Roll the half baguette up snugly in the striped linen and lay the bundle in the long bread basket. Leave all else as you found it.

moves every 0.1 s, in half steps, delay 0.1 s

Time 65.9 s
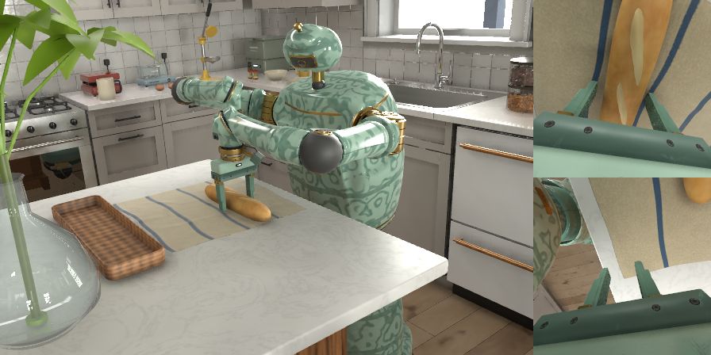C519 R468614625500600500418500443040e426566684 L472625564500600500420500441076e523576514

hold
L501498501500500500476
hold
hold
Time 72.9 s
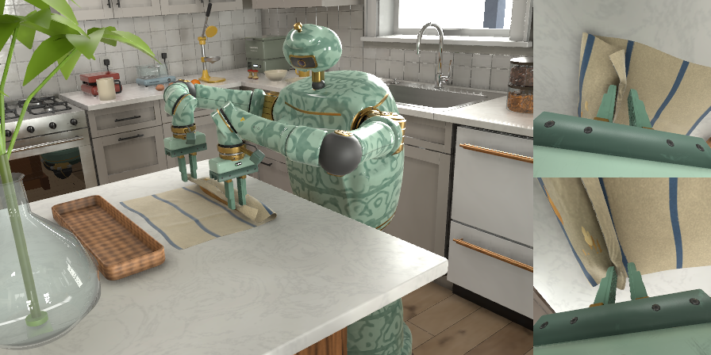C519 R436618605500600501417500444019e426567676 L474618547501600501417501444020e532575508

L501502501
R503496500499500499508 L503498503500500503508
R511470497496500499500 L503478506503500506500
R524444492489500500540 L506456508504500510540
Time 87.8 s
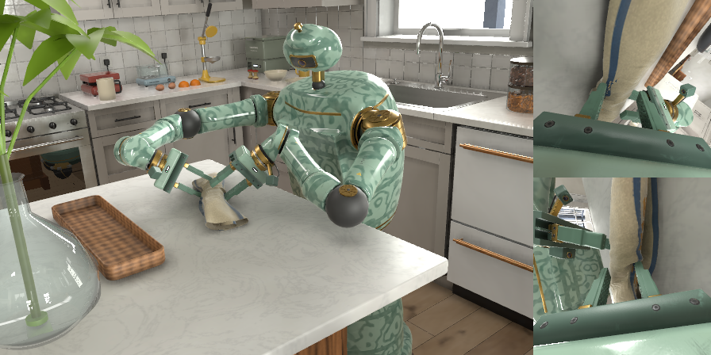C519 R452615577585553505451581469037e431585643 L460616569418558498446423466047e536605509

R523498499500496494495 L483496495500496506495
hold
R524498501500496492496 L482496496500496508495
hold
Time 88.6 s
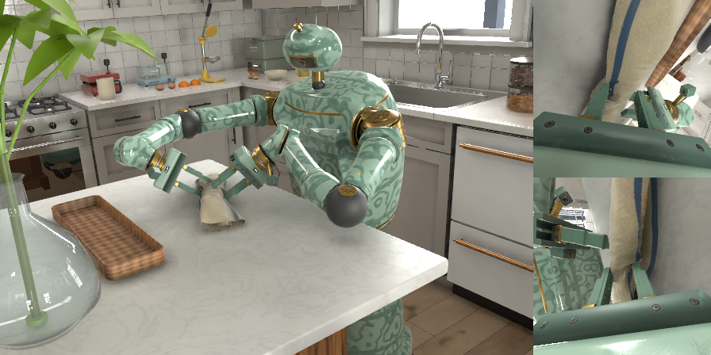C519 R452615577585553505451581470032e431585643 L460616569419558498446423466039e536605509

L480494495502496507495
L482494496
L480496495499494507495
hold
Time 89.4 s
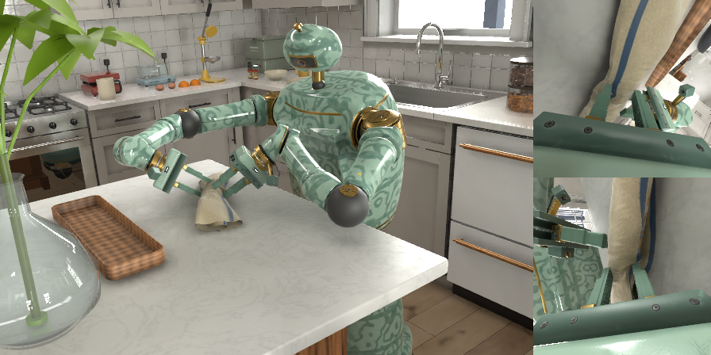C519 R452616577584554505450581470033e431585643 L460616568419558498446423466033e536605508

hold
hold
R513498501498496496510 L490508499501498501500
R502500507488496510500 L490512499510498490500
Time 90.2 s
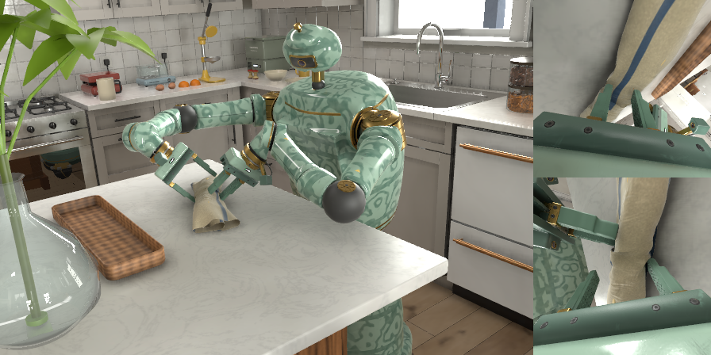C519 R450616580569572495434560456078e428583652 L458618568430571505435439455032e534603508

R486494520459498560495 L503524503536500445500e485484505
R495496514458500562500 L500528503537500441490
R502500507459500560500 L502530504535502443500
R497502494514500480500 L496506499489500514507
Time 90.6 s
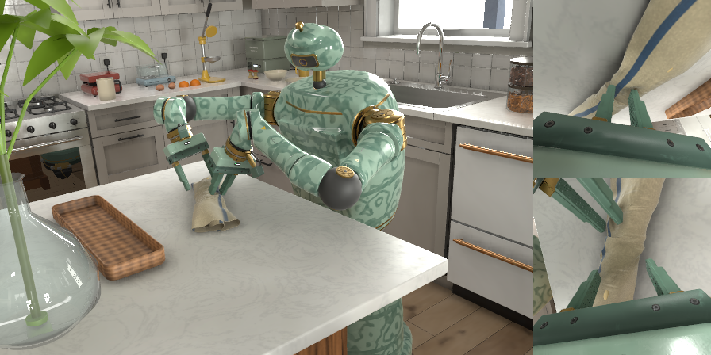C519 R448615584530590468417508444073e424579671 L459616568457587525420477444023e532595509

hold
hold
hold
hold
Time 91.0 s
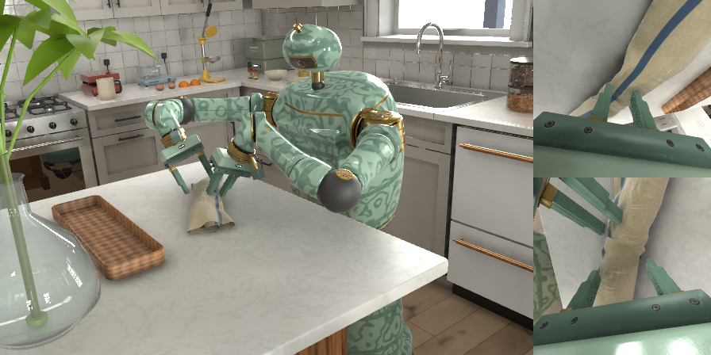C519 R447615583543587477420526446073e424579668 L458617568447583518424463447030e532596508

hold
hold
hold
R501490501499504504507 L504488498e500500500
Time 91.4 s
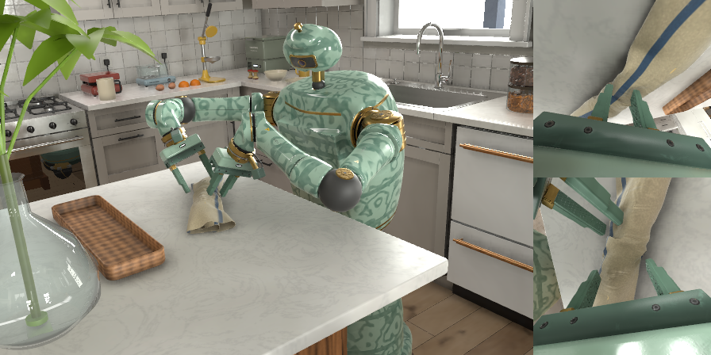C519 R447615583543587477420526446073e424579668 L458617568448583518424464447030e532596508

R501480499496510510517 L507476496501500499540
R507476498495518517500 L514470491501500499540
R513478501491524524500 L522470485500500497539
R517482502488530530500 L529474481
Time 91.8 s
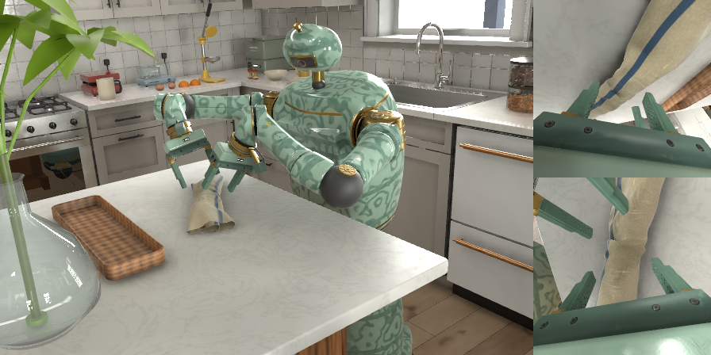C519 R448612583532590471413516453090e424577670 L460612566449584518423465446080e533594507

R520488502488532533500 L533480479
R520492502489532531500 L533486479501502499500
R517496502491532530500 L529492481
R514498503491528527500 L524494484500500497500
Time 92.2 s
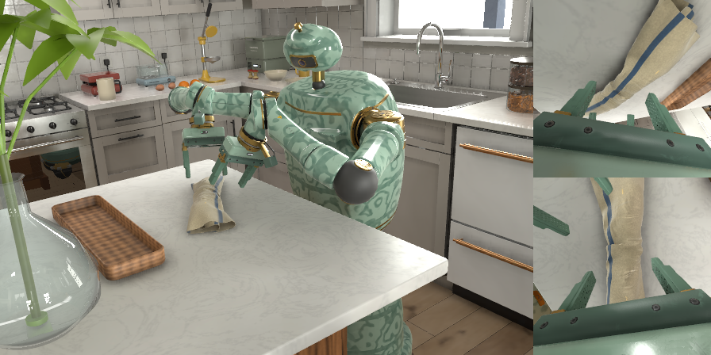C519 R452609584501591458404490476090e425572673 L467608562450584519422466447080e540590504

R510498504491522521500 L518496487
R506500503495514511500 L511498494
R501500501499504504500
hold
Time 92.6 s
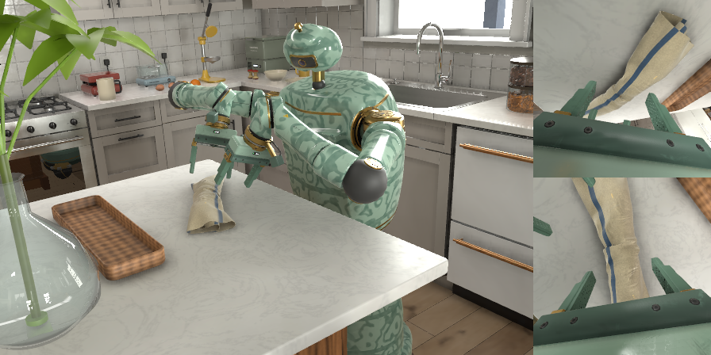C519 R454609584483587455403476490090e426568671 L470608559451585519422467447080e544589502

hold
R496518493501500496496
R491538486501500493500
R491548480500500492494
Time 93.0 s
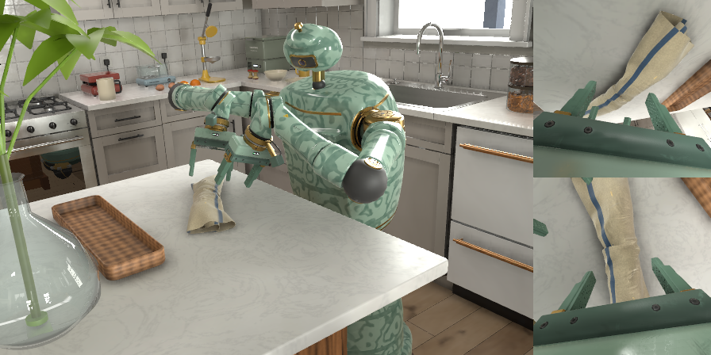C519 R453612583484588455403478490086e425569671 L470608560451585519422467447080e544589502

R495548479501500490494
R500540483501500490500
R500528489500500492500
R500514494
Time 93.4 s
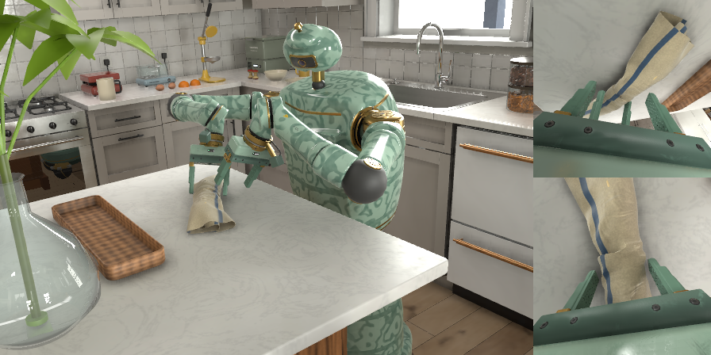C519 R452622579491589456402485490080e425576668 L470608559451585519422467447080e544589502

hold
hold
R501498501500500500494
hold
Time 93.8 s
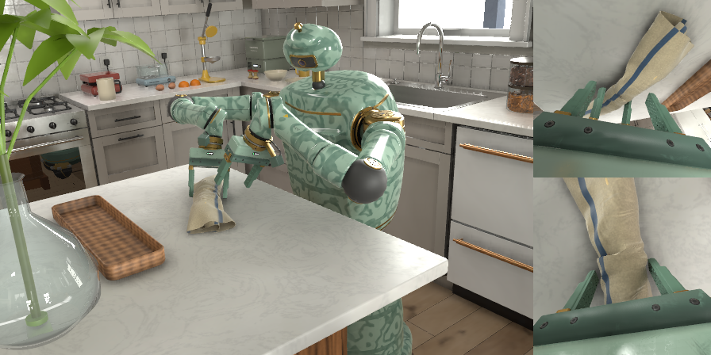C519 R452623578492589456402486490078e424578668 L470608560451585519422467447080e544589502

R501498501500500500494
hold
R500500500500500500494
R500500500
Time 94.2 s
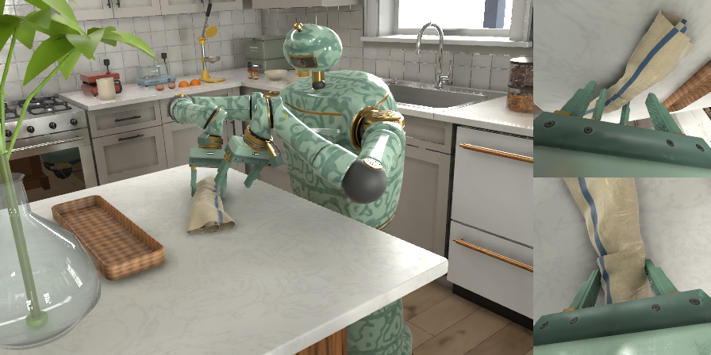C519 R452623578492589456402486490062e424578668 L470608560451585519422467447080e544589502

R501500501500500500494
hold
R500500500500500500494
hold
hold
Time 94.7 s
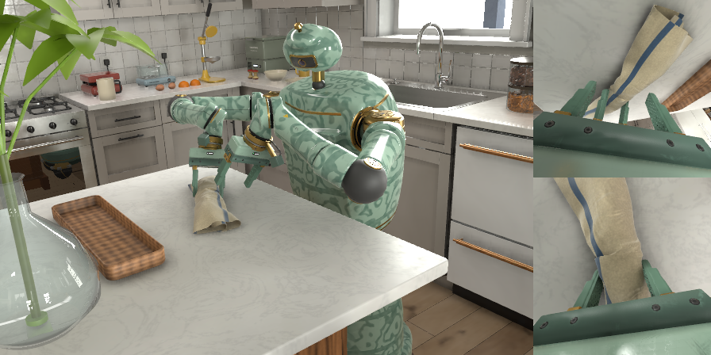C519 R452623578492589456401486490059e424578668 L470608560451585519422467447080e544589502

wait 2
R501492501500492494500 L501496501497500503500
R501486501501482487500 L504494504495500509500
R501482501504476479500 L506496506490500513500
R501482501506472473500 L506498506489500514500
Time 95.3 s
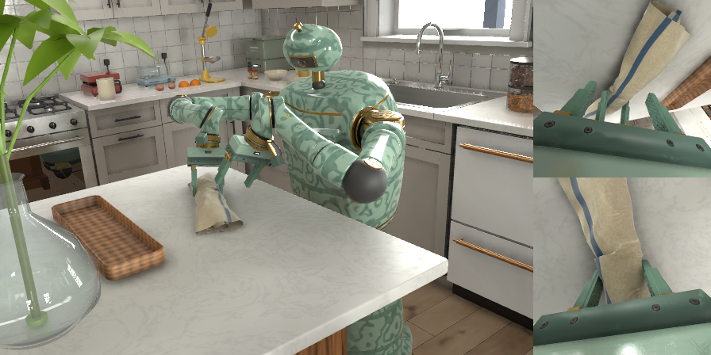C519 R452621578499590456402491483059e424579669 L470607560448584517423463447080e544589502

R500486503511470466500 L499504510490500516500
R500494503513470463500 L493510516490500516500
R501498501516470460500 L486516520489500517500
R503496503519472460500 L482518522488500519494
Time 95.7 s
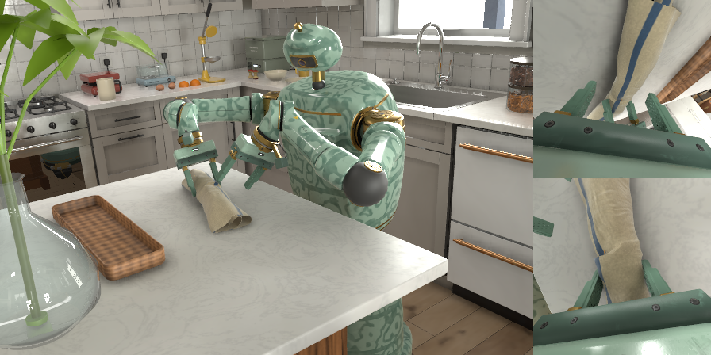C519 R452619579530589467409517462059e424581668 L470608562439578511428451451080e544591502

R503494503522476460500 L478516523488500519500
R503490503523480458500 L475512523488500519500
R501488501523488461500 L472512523489500517500
R501488501523496464500 L472510523489500517500
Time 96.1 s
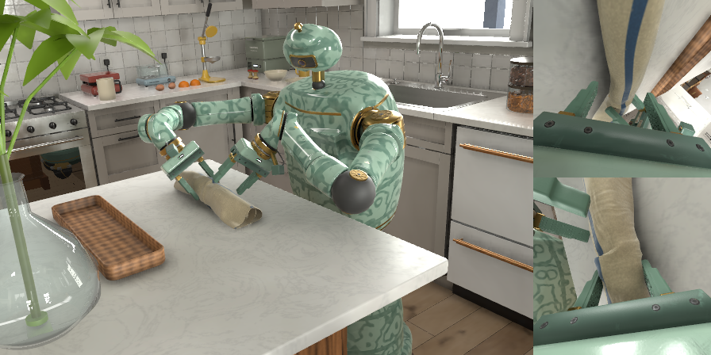C519 R452618579562578489428551452059e426582657 L465612567428570504436437456074e538597505

R503490503523500467500 L471510522489500517500
R503490503521500470500 L469510518489500514494e474532525
R503490500518500473500 L469508515490500513500
R503492500516500477500 L473508513493500510494
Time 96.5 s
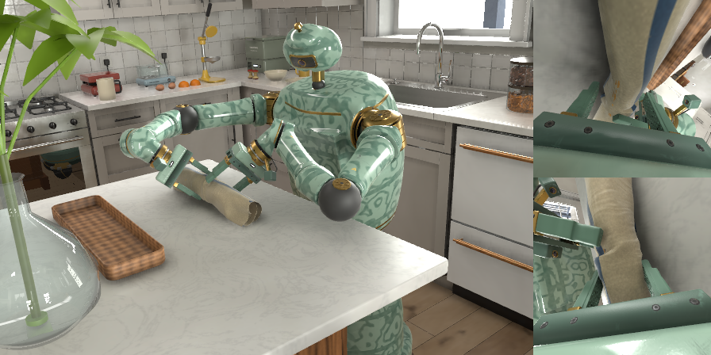C519 R452616580580560503445575462059e429583648 L458615571421561498444426462068e531603510

R501496501510500487500 L485504507496500507500
L494500503499500504494
L501498501
L501498501500500500494
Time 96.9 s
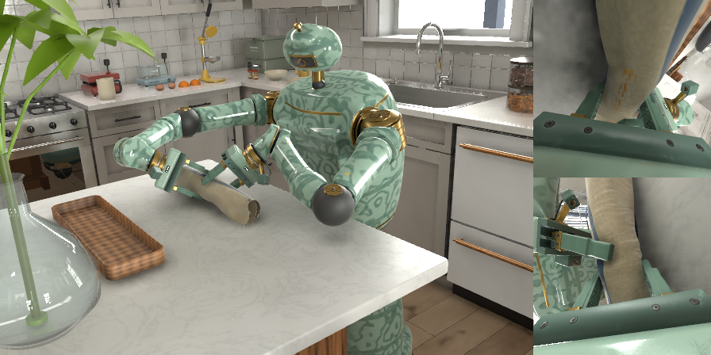C519 R452615579586550507454583468059e431584644 L454616573417556496448422465056e529606513

L501500501
L503500503501500499494
hold
hold
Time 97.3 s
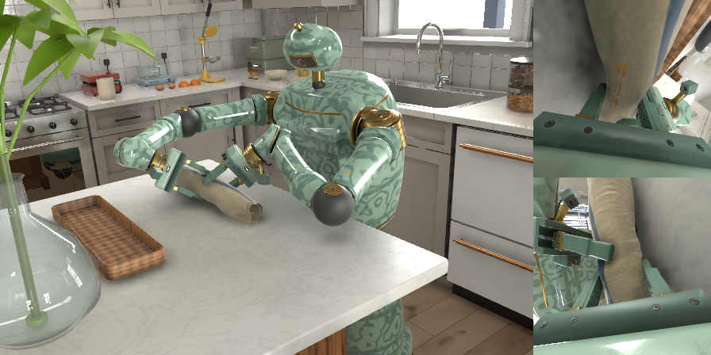C519 R453615580586550507454583468059e431584644 L454616573417556496449422464049e529606513

L501500501
L501500501500502500494
hold
hold
R500496500500500500512
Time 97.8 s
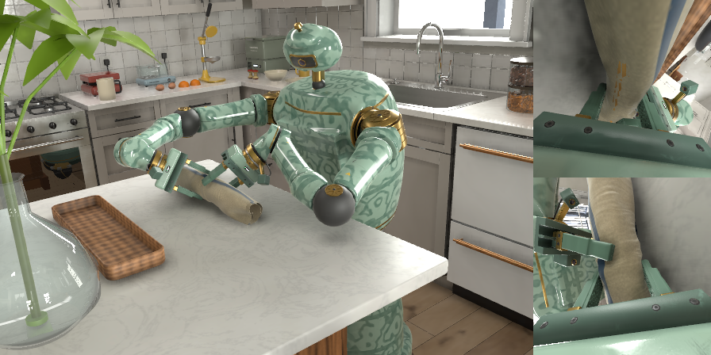C519 R453615580586550507454583468059e431584644 L454616573417556496449422464049e529606513

hold
hold
hold
R500500503497500503509
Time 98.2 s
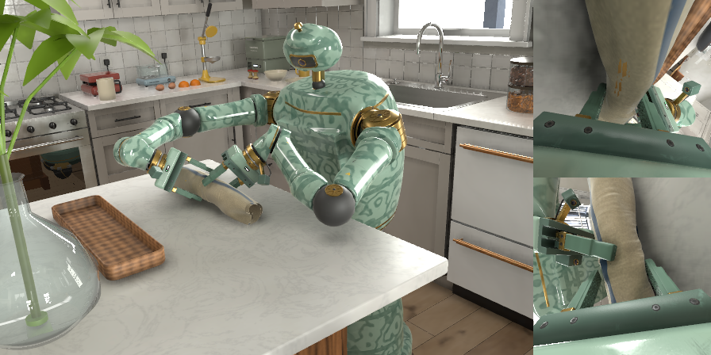C519 R452615579586550507454583468071e431584644 L454616573418557497448422465049e529606513

R493494507484500523500
R483484512468500545500
R475462520458500562500
R470440529451500572500 L499498499
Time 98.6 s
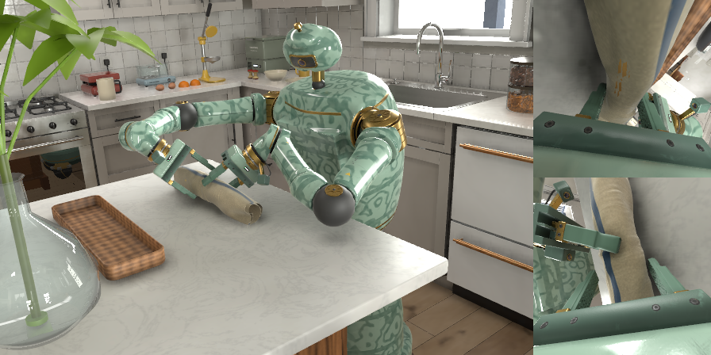C519 R450612581572569497437564456080e428581651 L454616573418557497448422465049e529606513

R474422547449500573500 L484492488501498496500
R484416563453500569500 L464484474503498494500
R489420575464500552500 L444476457504500493500
R489428581477498533500 L429468444505500491500
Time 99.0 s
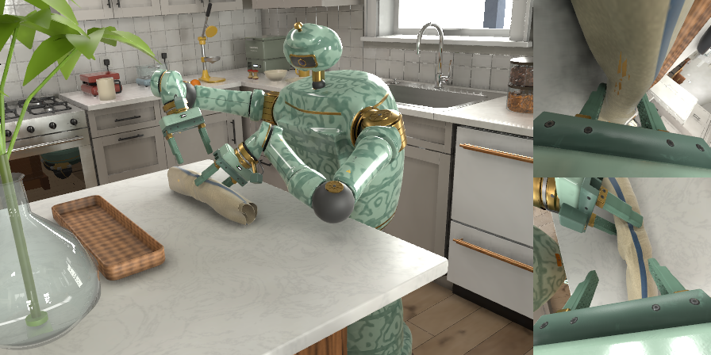C519 R445598590532590469418510444080e425569677 L450614570419559497446424463049e529604512

R482438577490498516500 L422462437508498491500
R476448568 L421460435508498491500
R481462551 L421464433507498490500
R490476537 L421470433508498488500
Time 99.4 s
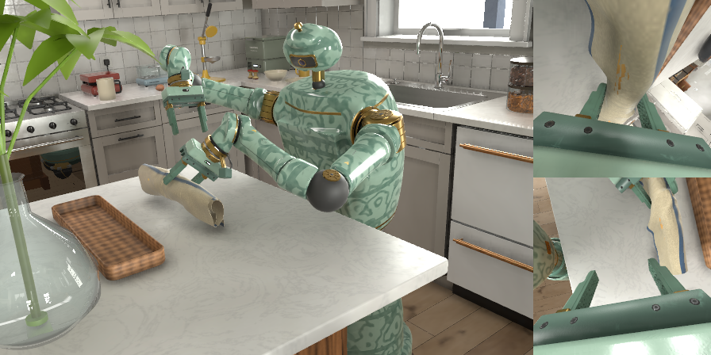C519 R440583608517590459418490444080e429564696 L431606554425566500440431458049e526597512

R496488521 L418476433507498490500
L415484433507498490500
L412494433505498491500
R501500499500500500500 L415504435505498491500
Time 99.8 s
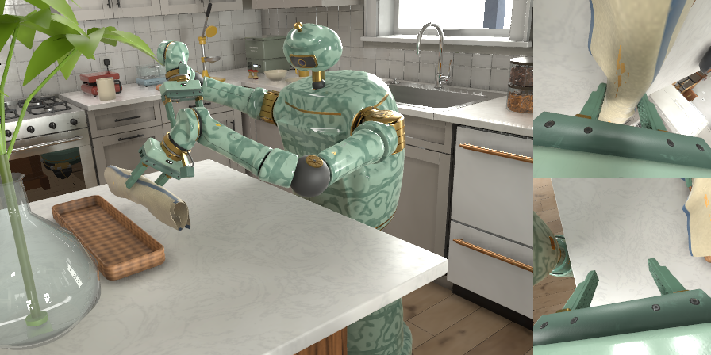C519 R439581612518590460418491443080e430563699 L413602539431572504434440454049e517591519

L428512448506498494500
L447514463504498496500
L471510478
hold
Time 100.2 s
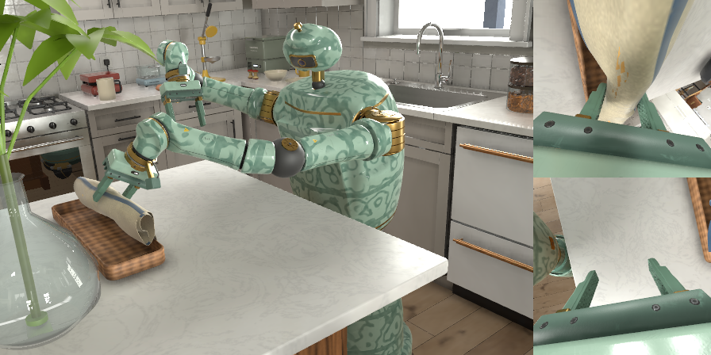C519 R439581612518590460418491443080e430563699 L398605529435575508432446451049e504584533

hold
hold
hold
hold
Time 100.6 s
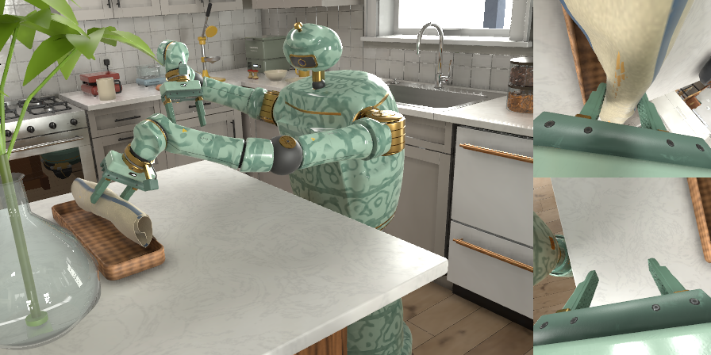C519 R439581612518590460418491443080e430563699 L398605528434575507432445451049e503583535

hold
hold
hold
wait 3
L490488493496504504500
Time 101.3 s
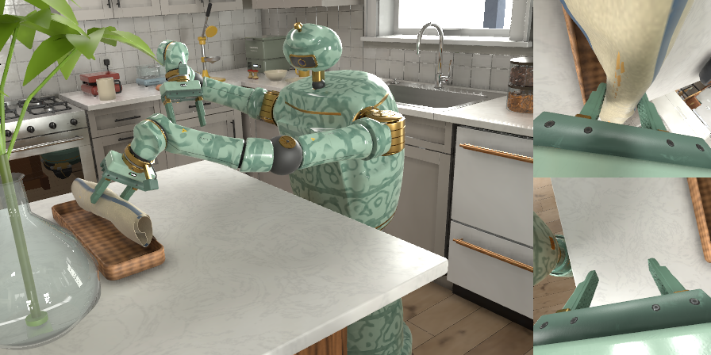C519 R439581612518590460418491443080e430563699 L398605528435575507432445451049e503583535

L478482485493508510500
L474490481489508514500
L474506481489506517500
L480522486493504513500
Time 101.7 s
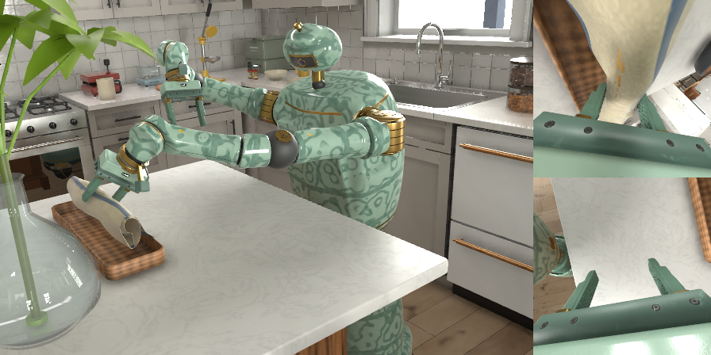C519 R439581612518590460418491443080e430563699 L393603525429570506434437458049e501580539

L491536492
L500540500501500499500
L509540505504500493500
L513534510507500490500
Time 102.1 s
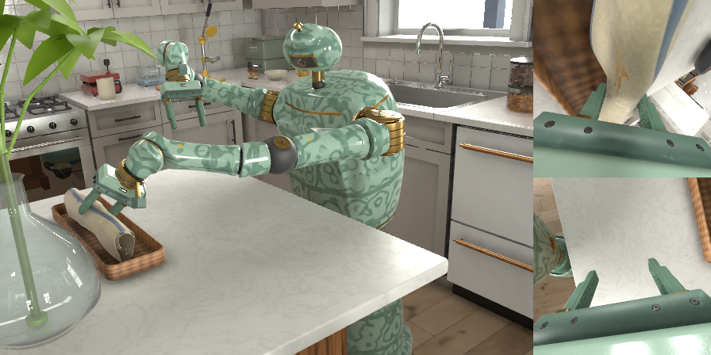C519 R439581612518590460418491443080e430563699 L392612524428569506435436460049e500584540

L516528510507500490500
L516524510507500490500
L512520508505500491510
L503508503501500496509
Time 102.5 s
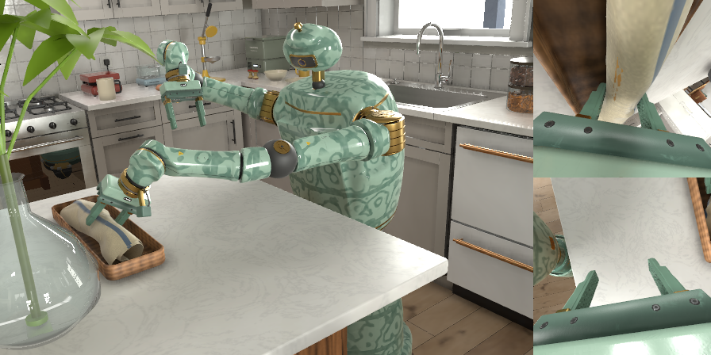C519 R439581612518590460418491443080e430563699 L394618526433574510430443456051e500586540

L497498500500500497504
hold
L500502500500500500500
hold
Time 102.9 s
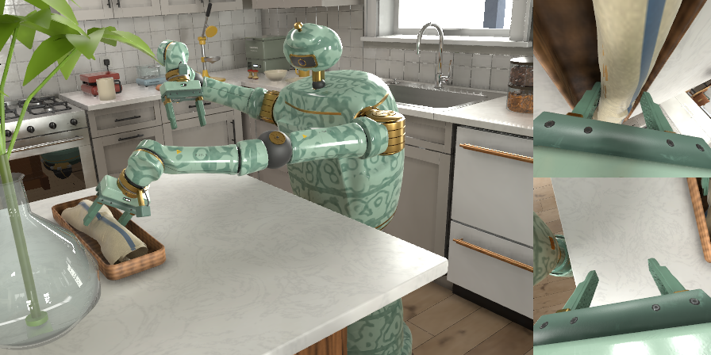C519 R439581612518590460418491443080e430563699 L394618526435575510429444456062e498582546

hold
hold
hold
hold
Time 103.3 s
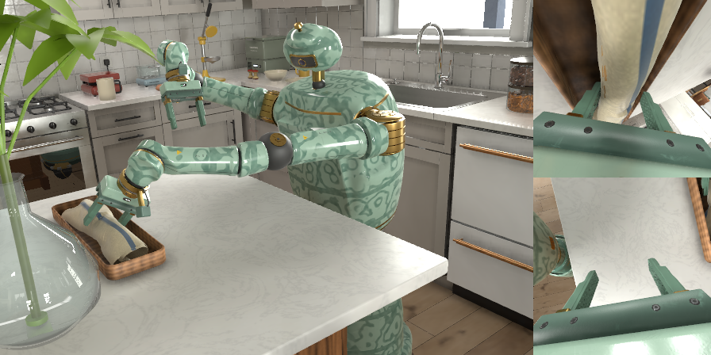C519 R439581612518590460418491443080e430563699 L394618526434575511430444456062e498583545

hold
L518476498503500497500
L540452496504500493518
L561430497507500490500
L571416504508500488500e541486437
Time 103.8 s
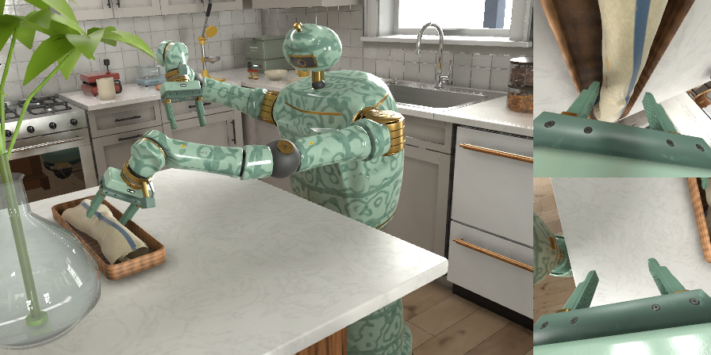C519 R439581611518590460418491443080e430564699 L400612525437577512428448455080e502585537

L575412508508502488500e536472445
L574414512510502487500
L565422513510500487500
L553438512507500490500
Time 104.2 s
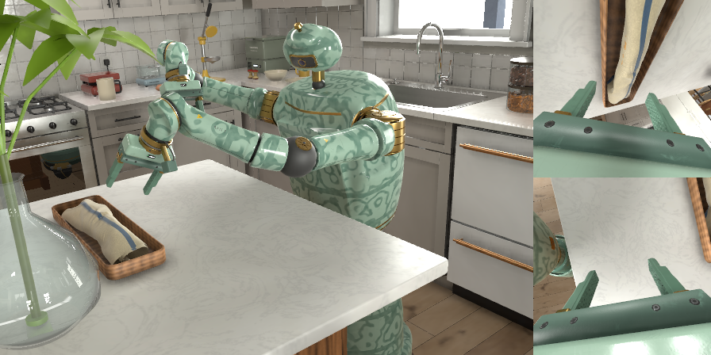C519 R439581612518590460418491443080e430564699 L413595527443580517424456452080e510581525

L531462508
hold
hold
hold
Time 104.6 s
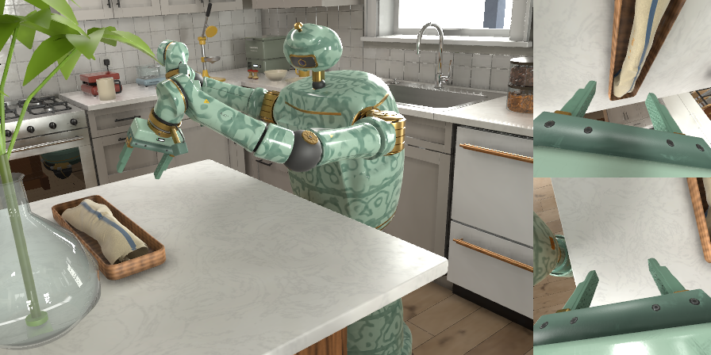C519 R439581612518590460418491443080e430564699 L420587528446582519422461451080e513577523

hold
hold
hold
hold
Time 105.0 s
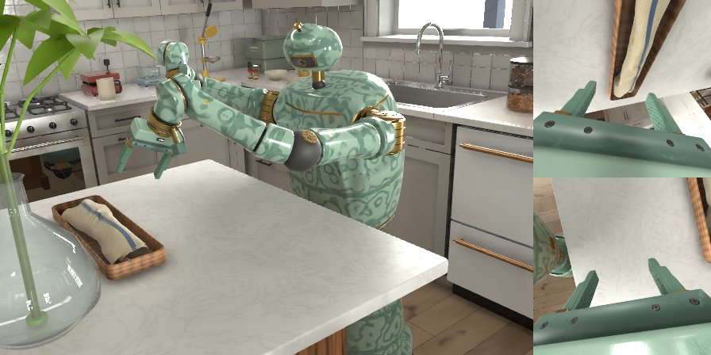C519 R439581612518590460418491443080e430564699 L420587529446582519422461451080e513577523

hold
hold
hold
